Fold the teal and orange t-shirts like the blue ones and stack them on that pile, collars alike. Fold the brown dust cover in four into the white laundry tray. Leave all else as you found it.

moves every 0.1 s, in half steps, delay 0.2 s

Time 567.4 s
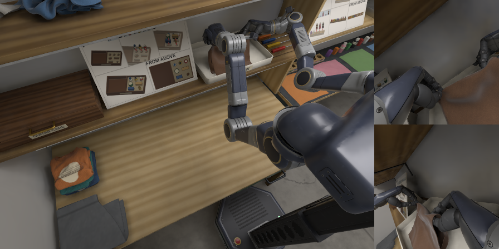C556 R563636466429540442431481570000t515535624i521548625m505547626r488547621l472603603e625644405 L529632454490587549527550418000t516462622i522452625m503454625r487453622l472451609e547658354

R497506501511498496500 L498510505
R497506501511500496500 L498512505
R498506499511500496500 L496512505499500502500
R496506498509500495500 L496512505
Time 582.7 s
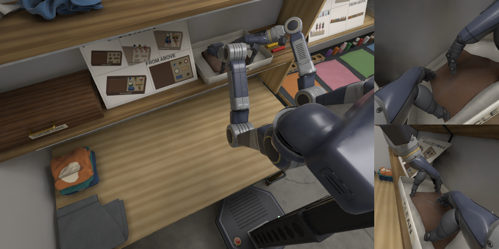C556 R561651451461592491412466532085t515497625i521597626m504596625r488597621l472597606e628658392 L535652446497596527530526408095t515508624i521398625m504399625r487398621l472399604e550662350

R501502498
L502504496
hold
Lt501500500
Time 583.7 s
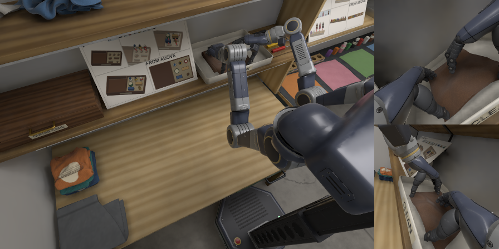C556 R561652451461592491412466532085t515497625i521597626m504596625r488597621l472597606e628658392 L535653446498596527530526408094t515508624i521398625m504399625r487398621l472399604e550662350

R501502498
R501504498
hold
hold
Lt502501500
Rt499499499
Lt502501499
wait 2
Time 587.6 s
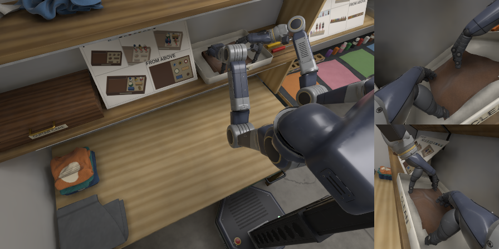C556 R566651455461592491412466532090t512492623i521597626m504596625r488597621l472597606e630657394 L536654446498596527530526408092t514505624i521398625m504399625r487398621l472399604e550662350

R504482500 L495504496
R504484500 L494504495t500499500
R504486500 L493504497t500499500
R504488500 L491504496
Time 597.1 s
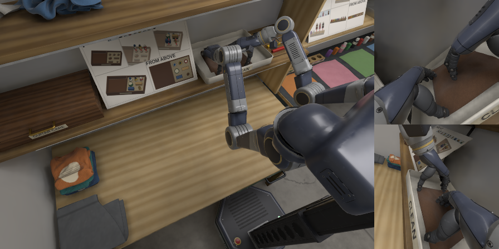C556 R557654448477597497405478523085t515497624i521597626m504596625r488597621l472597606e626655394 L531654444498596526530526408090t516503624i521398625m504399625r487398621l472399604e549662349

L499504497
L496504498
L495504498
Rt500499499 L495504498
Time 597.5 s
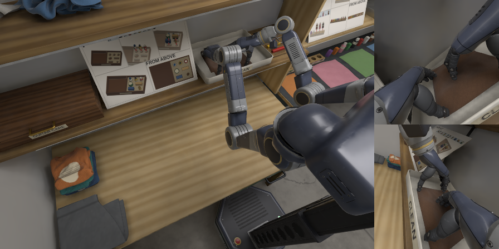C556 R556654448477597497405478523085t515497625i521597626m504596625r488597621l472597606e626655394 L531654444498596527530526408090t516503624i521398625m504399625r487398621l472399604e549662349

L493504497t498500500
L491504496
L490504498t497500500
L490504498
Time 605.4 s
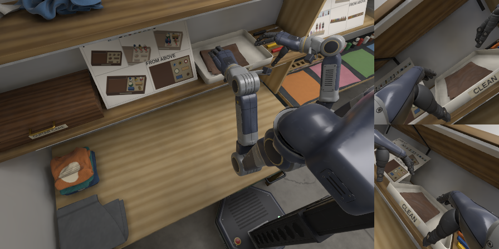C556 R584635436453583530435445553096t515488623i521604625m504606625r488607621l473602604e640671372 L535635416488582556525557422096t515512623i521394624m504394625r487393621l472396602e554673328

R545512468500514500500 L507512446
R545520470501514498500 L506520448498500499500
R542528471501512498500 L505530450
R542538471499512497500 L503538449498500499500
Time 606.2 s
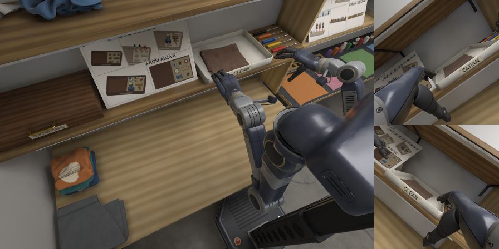C556 R604646424461583541449444565096t515488623i521604625m504606625r488607621l473602604e661676344 L537646393488582556525557422096t515512623i521394624m504394625r487393621l472396602e566675296

R526538486501508498500 L501538474
R518528490500506500500 L499528482
R508516497 L498516490
R501506498
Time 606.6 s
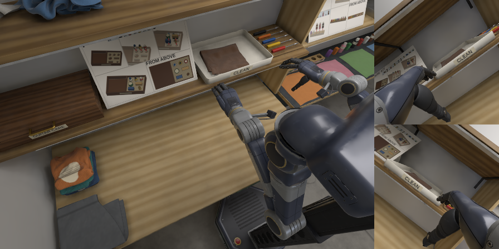C556 R611655420465583544453444568096t515488623i521604625m504606625r488607621l473602604e675669325 L538655386488583555525556421096t515512623i521394624m504394625r487393621l472396602e575669278

hold
hold
hold
hold
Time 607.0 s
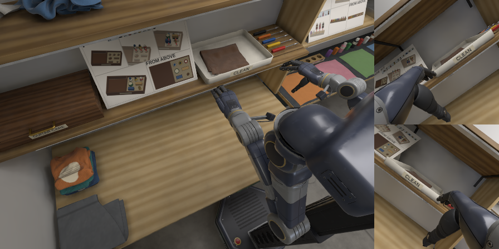C556 R611656420465583544454444569096t515488623i521604625m504606625r488607621l473602604e677667322 L537656385488583555525556421096t515512623i521394624m504394625r487393621l472396602e576667275

hold
hold
hold
hold
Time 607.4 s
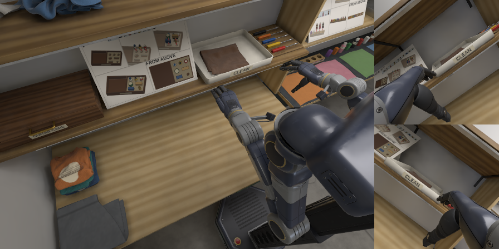C556 R611656419465583544454444569096t515488623i521604625m504606625r488607621l473602604e677667322 L537656385488583555525556421096t515512623i521394624m504394625r487393621l472396602e576667275

hold
hold
hold
hold
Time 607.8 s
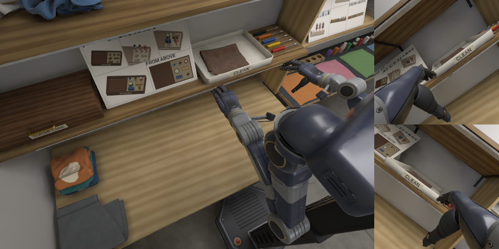C556 R611656419465583544454444569096t515488623i521604625m504606625r488607621l473602604e677667322 L537656385488583555525556421096t515512623i521394624m504394625r487393621l472396602e576667275

done
